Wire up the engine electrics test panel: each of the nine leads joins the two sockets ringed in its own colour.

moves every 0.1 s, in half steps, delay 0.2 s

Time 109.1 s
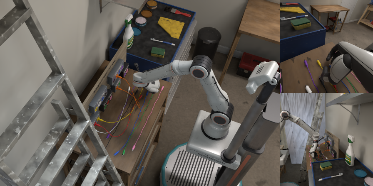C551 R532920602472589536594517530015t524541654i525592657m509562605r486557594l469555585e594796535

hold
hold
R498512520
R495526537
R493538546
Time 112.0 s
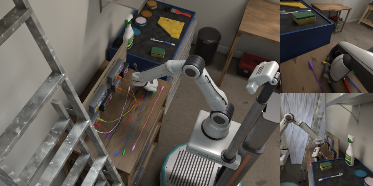C551 R530932612473589536594516530000t525554653i526581654m509561595r486557585l470558577e587803542

R506474477
R510442465t500508497m500501497r499502498l500501498
R513412462t500503499i501495498m500502498r499502498l500501498
R511388469i501496498
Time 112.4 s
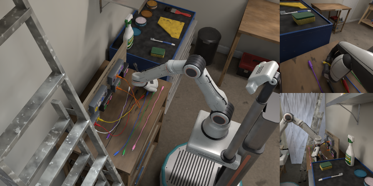C551 R531928609473589536594517530000t525554654i526581655m509562591r486558581l469559574e591799539

R509372481t501504498i501495497r500502499
R523394480501494496500t501506498i501494497
R553448467501482489500t501507497i501492496m500501500
R579510457502472485500t501508496i502491495
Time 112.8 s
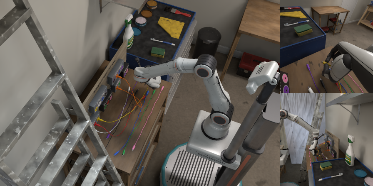C551 R534902603472589535593517532000t525554654i526580655m509563589r486561579l469560572e605790531

R590558451503468484500t501509496i502490495
R586580448503468484500
R578582440503468484500t501510496i502489494
R534548433503472489500
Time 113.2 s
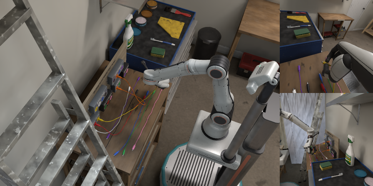C551 R549909594474591531586507550000t525554654i526580656m509564589r486561579l469560572e616785525

R469496422498482494500
R421458415496488499500
R406446414494488502500
R406446414494488502500
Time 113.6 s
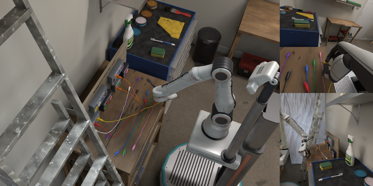C551 R549914576474592528576501566000t525554654i526580656m509564589r486561579l469560572e617785521

R406448414494488502500
R404448413494488502500
R406448412493488504500
R406448414493486504500
